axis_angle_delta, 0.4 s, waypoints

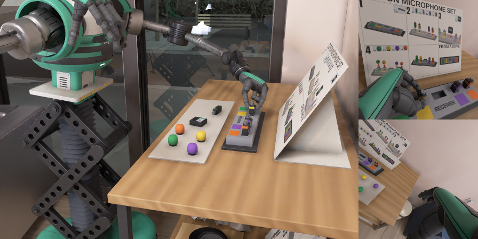R 350 -483 1198, 0 0 -100, 100 0 0, 96, tips 15 -12 123, 21 106 124, 4 106 125, -13 107 122, -28 104 102. L 639 22 920, -3 -69 -72, -100 3 1, 8, tips 16 -30 124, 16 -60 125, 6 -45 63, -10 -43 56, -22 -42 51. Base. Camera 742 -1196 1312, -27 90 -34, 96 28 -1

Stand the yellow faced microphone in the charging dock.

right position: 0.0 0.0 0.0
left position: 0.0 0.1 -0.2; rotation: -0.86 -0.50 0.06 0.7; gripper: 0.0; thumb: 0.0 -0.4 -0.1; index: 0.0 0.3 -0.1; middle: 0.0 0.0 0.0; ring: 0.0 0.0 0.0; little: 0.0 0.0 0.0
